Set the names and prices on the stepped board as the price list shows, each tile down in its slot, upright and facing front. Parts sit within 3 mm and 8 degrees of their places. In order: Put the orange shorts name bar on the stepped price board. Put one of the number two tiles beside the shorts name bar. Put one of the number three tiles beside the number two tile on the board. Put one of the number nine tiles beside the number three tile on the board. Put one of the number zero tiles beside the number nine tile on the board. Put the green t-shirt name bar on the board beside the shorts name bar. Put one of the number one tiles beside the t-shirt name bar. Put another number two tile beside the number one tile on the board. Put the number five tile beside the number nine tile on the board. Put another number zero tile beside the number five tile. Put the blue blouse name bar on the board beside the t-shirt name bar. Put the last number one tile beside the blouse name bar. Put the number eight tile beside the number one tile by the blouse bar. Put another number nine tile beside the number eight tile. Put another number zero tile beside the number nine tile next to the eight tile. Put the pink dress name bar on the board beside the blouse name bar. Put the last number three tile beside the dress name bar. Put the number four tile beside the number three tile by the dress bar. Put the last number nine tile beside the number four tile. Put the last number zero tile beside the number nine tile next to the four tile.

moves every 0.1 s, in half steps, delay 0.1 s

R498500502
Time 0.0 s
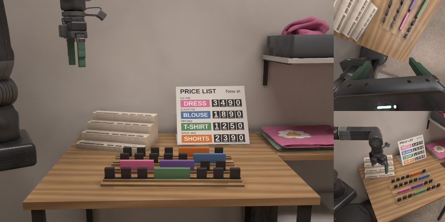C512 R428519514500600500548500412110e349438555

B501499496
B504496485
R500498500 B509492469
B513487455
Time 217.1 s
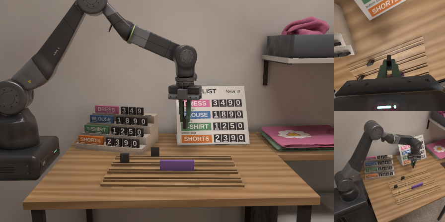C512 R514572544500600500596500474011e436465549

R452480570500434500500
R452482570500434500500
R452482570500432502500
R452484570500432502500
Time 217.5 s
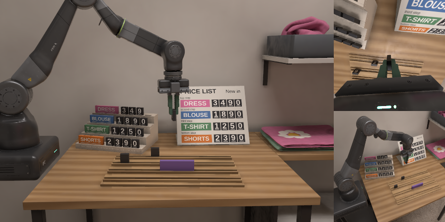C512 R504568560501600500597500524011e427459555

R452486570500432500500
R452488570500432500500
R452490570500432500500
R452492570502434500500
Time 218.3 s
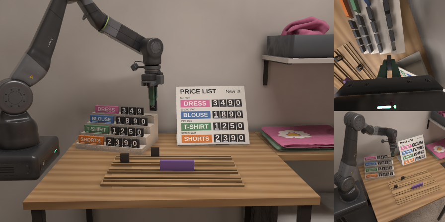C512 R485565589500600500541500591011e412453567

R478524528500488502500
R491520511
R496512500502500500500
hold
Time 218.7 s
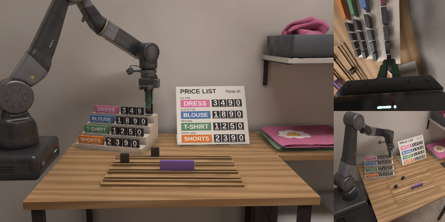C512 R480570596500600500529500596011e412454571

hold
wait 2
R494500500
R490500501
R490502501
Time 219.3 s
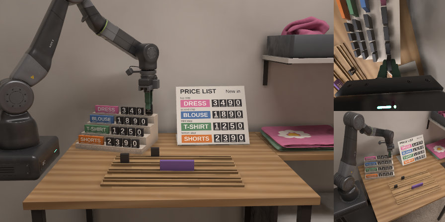C512 R480571596500600500530500596011e412454571

R494506498
R498510498
R498510498
R498510498
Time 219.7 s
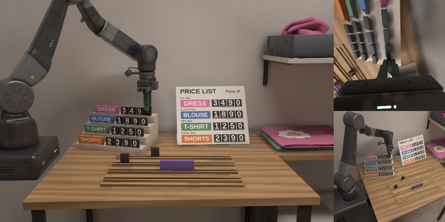C512 R478572596500600500529500596011e412454571

R498510498
R498508498
hold
R498498498
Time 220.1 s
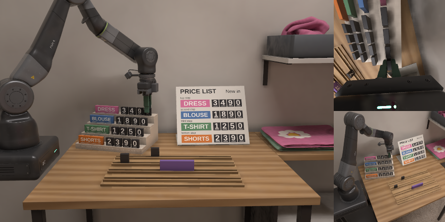C512 R478574596500600500530500596011e413455572

hold
hold
hold
hold
hold
R498498498500500500513
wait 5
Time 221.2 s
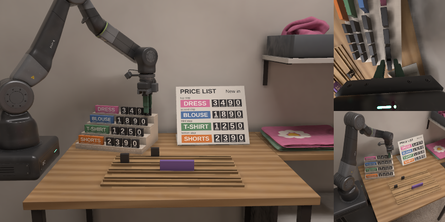C512 R478574596500600500530500596024e413455572

R500490500
R498470500
R496448494500500500540
R487432483500500500540
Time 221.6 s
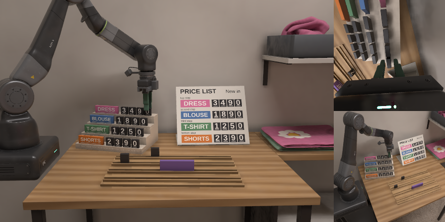C512 R478570597500600500529500596024e411454571

R480432472500500500540
R468442458500498500540
R462454449500498500540
R455462441500500500540
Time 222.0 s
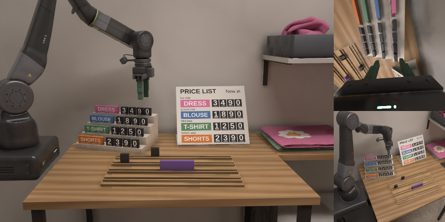C512 R475558591500600500529500596056e402448564

R455472441500500500540
R460482447500500500540
R471490460500500500527
R484496481
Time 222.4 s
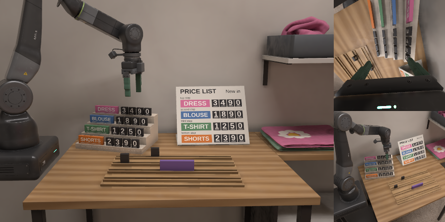C512 R465552578501600500529499596110e392442555

hold
hold
hold
hold
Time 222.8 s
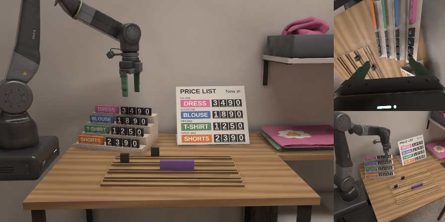C512 R464552577500600500529500596110e390442554

hold
hold
hold
hold
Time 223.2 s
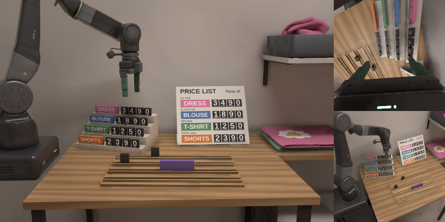C512 R464552577500600500529500596110e390442554

hold
hold
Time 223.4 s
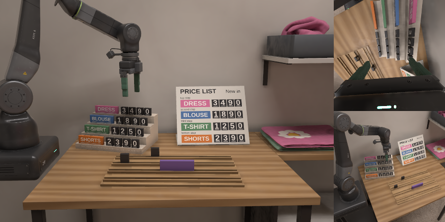C512 R464552577500600500529500596110e390442554

hold
hold
hold
hold
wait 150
done
